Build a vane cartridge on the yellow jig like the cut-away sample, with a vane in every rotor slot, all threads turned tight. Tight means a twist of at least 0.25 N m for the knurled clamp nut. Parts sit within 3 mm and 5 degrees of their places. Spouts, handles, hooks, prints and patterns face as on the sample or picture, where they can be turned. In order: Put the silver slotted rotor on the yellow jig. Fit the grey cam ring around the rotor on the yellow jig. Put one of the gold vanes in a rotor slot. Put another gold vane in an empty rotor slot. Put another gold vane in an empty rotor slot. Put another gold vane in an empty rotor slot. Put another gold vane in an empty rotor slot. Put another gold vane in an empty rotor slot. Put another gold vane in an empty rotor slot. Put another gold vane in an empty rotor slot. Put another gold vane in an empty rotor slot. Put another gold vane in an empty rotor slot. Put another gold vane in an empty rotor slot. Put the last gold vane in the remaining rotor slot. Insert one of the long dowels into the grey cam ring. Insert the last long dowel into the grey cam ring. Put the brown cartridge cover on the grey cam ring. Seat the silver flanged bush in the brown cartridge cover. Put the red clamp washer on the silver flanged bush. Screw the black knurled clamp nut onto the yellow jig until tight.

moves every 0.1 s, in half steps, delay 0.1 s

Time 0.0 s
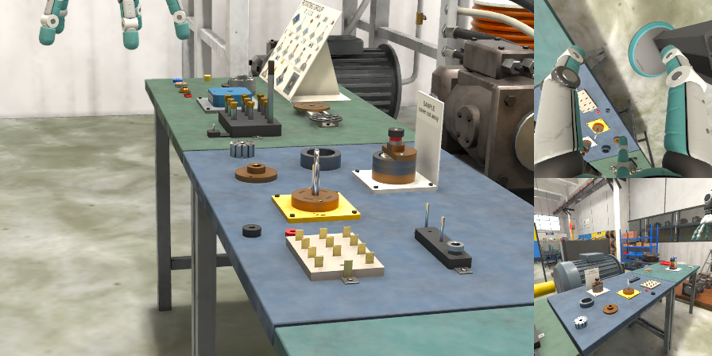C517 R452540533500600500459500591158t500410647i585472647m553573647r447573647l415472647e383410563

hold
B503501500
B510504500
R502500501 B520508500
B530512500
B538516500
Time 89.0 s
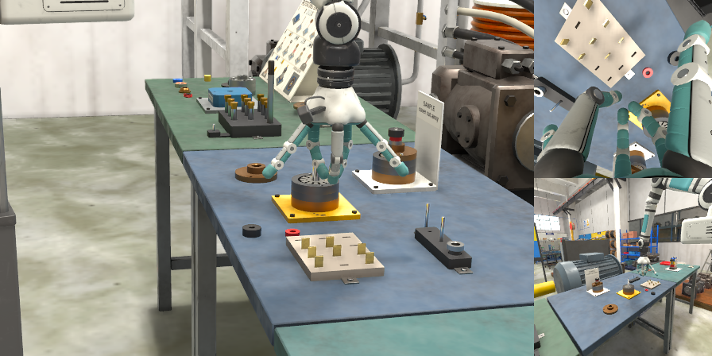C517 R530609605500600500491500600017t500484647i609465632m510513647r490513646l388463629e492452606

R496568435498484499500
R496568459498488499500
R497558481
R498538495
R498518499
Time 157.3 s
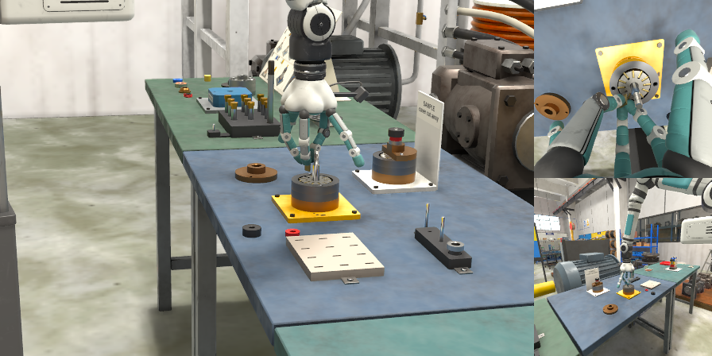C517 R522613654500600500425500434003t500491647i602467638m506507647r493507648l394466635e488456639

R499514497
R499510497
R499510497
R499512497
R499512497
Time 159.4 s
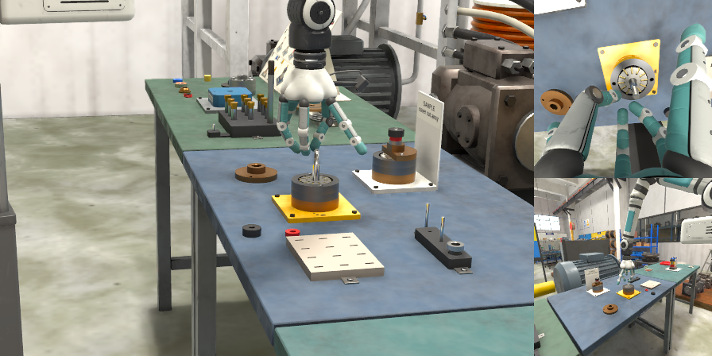C517 R522606654500600500425500433021t500481647i608465634m511515647r489515647l391465632e485451638

R537456470499470502500i504499496
R559476456499452502500l499500499
R572492444500440500500i502499498
R578504440500434500500
R581508439500432500500
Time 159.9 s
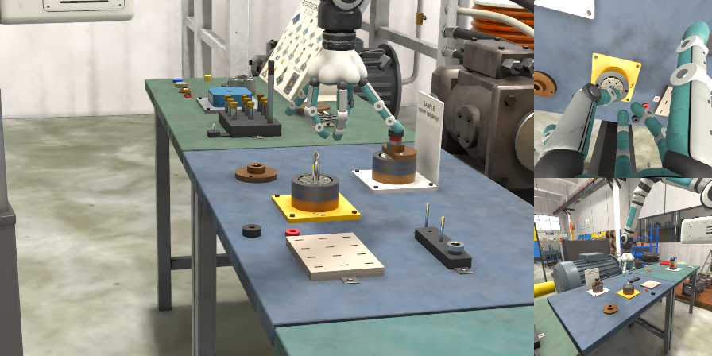C517 R536598643500600500457500410025t500479646i608465633m512516647r488517647l388464629e485447629

R579514438501432498500i504499496
R579520438501434498500
R577526440498434499500i503499498
R576530441498434499500
R572536444501438498500i504499496
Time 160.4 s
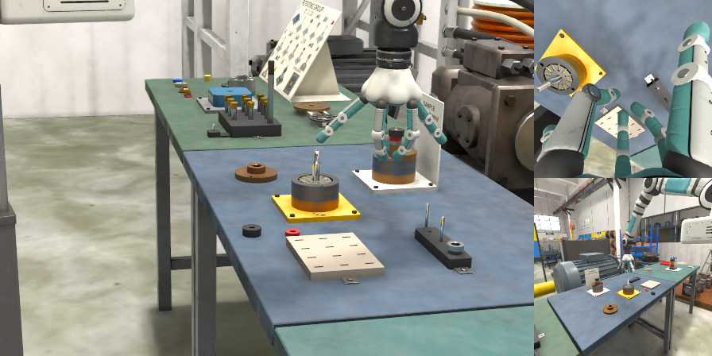C517 R558604627499600500519500402025t500479646i609464633m512516647r488517647l387464629e495459619

R567540451501444498500
R552542461499456497500
R534538473499470497500
R515526487501484498500
R504514495
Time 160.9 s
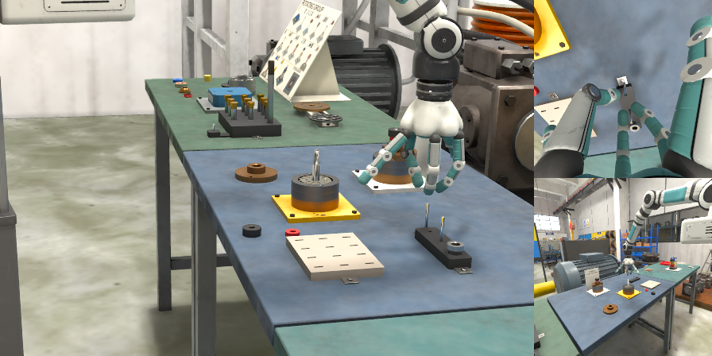C517 R573615617500600500557500418025t500479646i612464629m512516647r488517647l387464629e502477613

hold
R497500501498500499500
hold
hold
hold
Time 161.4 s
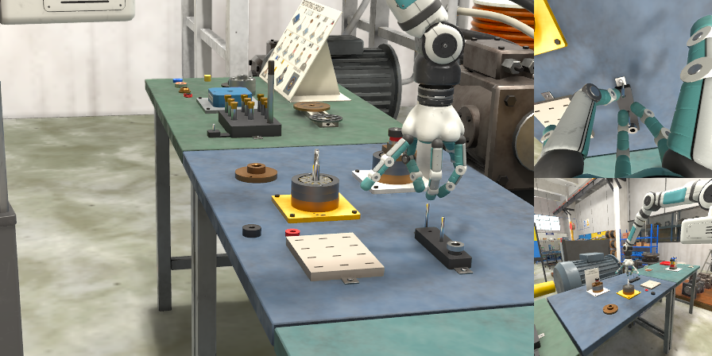C517 R573616617500600500558500419025t500479646i612464629m512516647r488517647l387464629e503479612

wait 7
R498502499
R498508499
R498522499
R498534499
R498540499
R498538499
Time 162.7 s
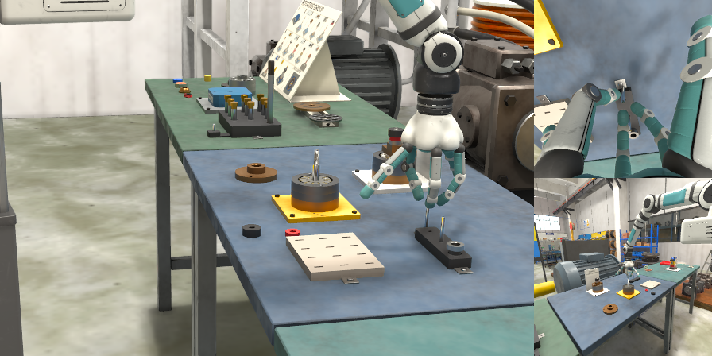C517 R573621617500600500558500419025t500479646i613464629m512516647r488517647l387464629e504484612

R498528499
R498514499
hold
hold
hold
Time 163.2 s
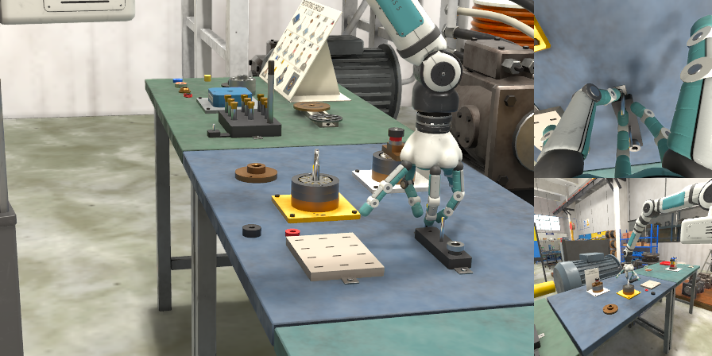C517 R573628616500600500558500419025t500479646i613464629m512516647r488517647l387464629e505489613

R498498499t500503500m498497500r503496500
Rt500505500m497496500r503495500
Rt500505500m497496500r504495500
Rt500505500m496495499r504495499
Rt500505500m496495499r504495499
Rt500505500m497496500r504495500
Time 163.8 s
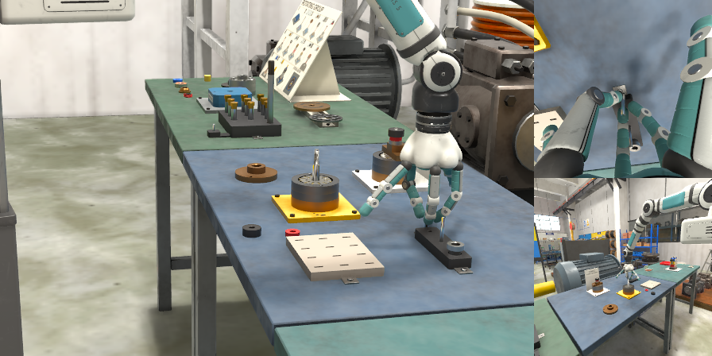C517 R573628616500600500558500419014t500485647i613464629m509512647r492512647l387464629e505489612

Rt500505500m497496500r503496500
Rt500505500m497496500r504495501
Rt500505500m495495501r505494501
Rt500502498m498498498r503496498
R498500499t500504497i496501504m497496496r504494494l505501504
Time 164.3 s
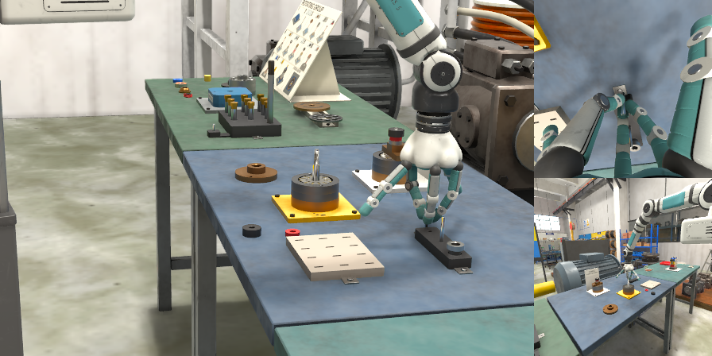C517 R573628616500600500558500419003t500491648i613464629m506508649r494507650l387464629e505489612

Rt500505496i494502505l506501505
R498496499t500504497i494502505m498498497r503497495l506502505
R498492499t500503498i495502504m498498498r502497497l506502505
R498482499i494502504l506502504
R498470499l505501503
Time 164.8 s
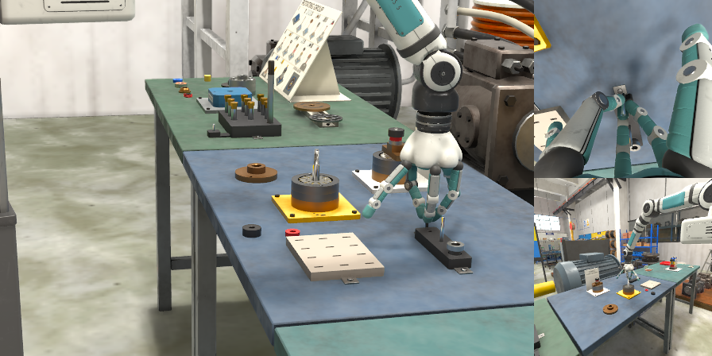C517 R573627616500600500558500419002t500491646i606466635m506508647r495507647l394466635e505489612

R500460500
R498458499
R498464499
R498478499
R498490499
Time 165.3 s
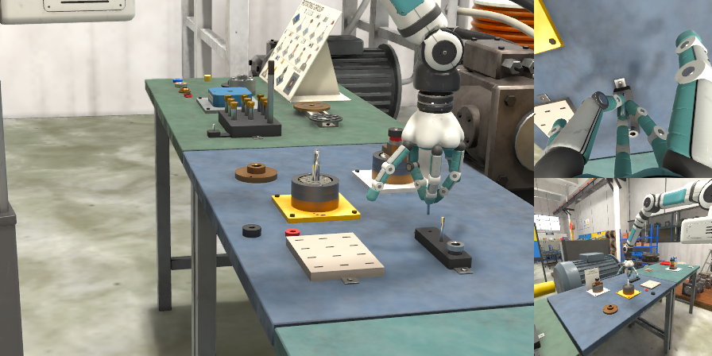C517 R573618616501600500558500419002t500491646i602467638m506508647r495507647l399467638e503481612

hold
hold
R493496501500498500500
R486494507500494500500
R467488516500486500500
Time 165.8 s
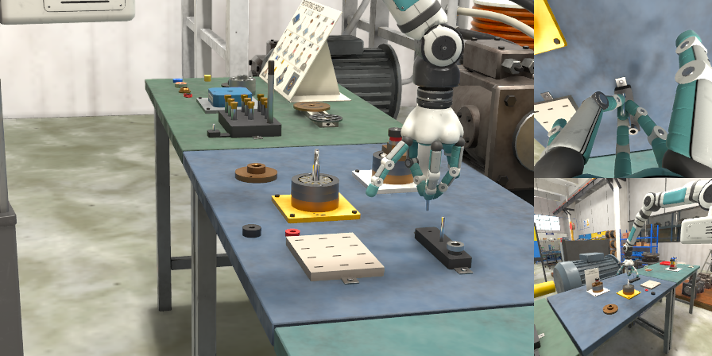C517 R573617617500600500559500419002t500491646i602467638m506508647r495507647l399467638e503480612

R448482525500478500500
R428474536500470500500
R413470545500464500500
R407470549500460500500
R404472550500458500500
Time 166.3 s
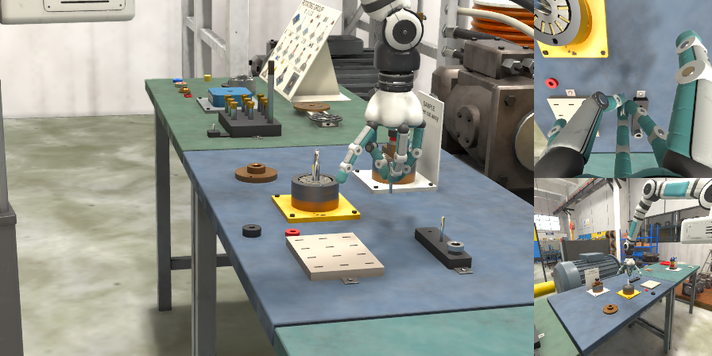C517 R555611626501600500578499437002t500491646i602467638m506508647r495507647l399467638e498466617

R405474548501458503500m498497498l500500501
R408478547501460503500t500504498i499500501r503496497l501501501
R422488540500466500500i498501502m498496498l503501502
R436498531500474500500i497501502
R462504518501484503500i497501502l502501501
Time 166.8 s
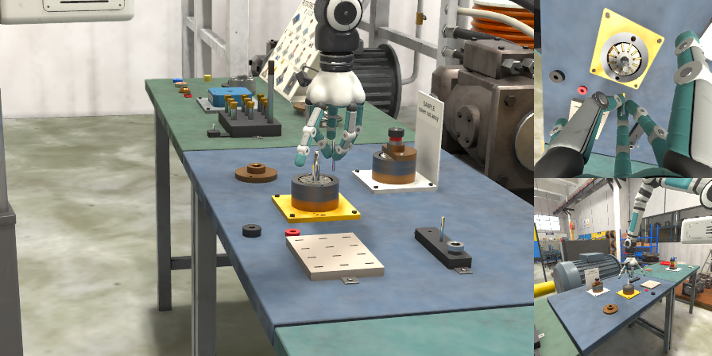C517 R531607639501600500595499469002t500491646i601468639m507507647r495507647l400467639e490452626

R484506506
hold
R499500497500500500500
hold
hold
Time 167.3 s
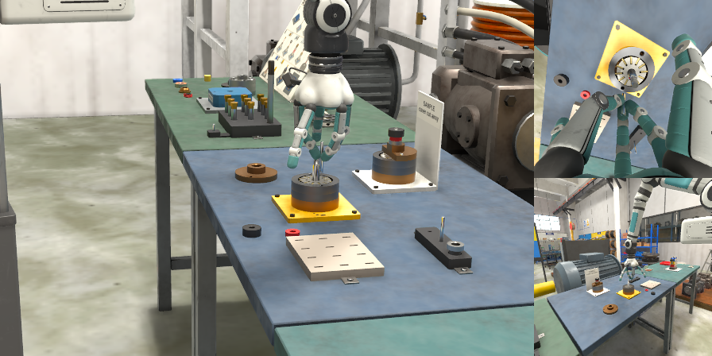C517 R528608640500600500597500474002t500491646i598468640m507507647r495507647l402468640e489452629

hold
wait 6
R499502497
R497508497
R497520497
R497528497
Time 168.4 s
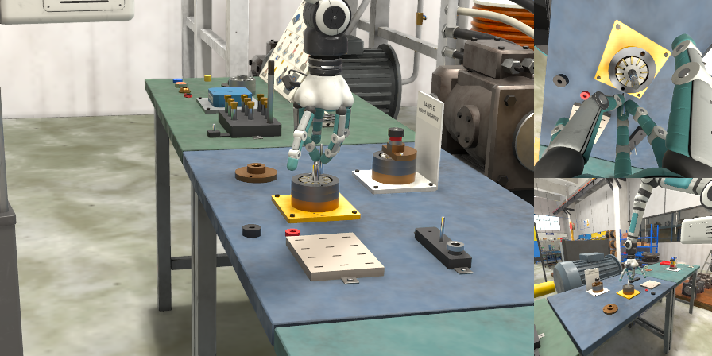C517 R528609640500600500597500474002t500491646i598468640m507507647r495507647l402468640e489452629

R497528497
R499522497
R498514499
R498506499
hold
